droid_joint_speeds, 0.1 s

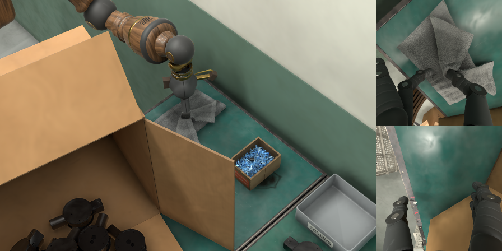R joints 45 21 53 15 -100 -103, 661 -453 819, 0 0 -100, 0 100 0, 126, tips 0 -75 145, 23 74 147, 0 74 147, -23 74 147. L joints 22 22 85 22 -107 143, 558 394 780, 0 0 -100, 82 -58 0, 27, tips 0 25 145, 23 -102 129, 0 -19 147, -23 -102 129. Torso joints 726. Camera 1477 -308 2166, -49 38 -79, 66 75 -6

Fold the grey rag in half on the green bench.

[0.01, 0.00, -0.02, 0.00, 0.01, 0.00, 0.00, 0.000, 0.000, 0.000, 0.000, 0.000, 0.000, 0.000, 0.000, 0.000, 0.000, 0.000, 0.000, -0.33, 0.20, 0.39, 0.25, -0.03, 0.16, 0.79, 0.000, 0.000, 0.000, 0.000, 0.000, 0.000, 0.000, 0.000, 0.000, 0.000, 0.000, 0.000, 0.000]
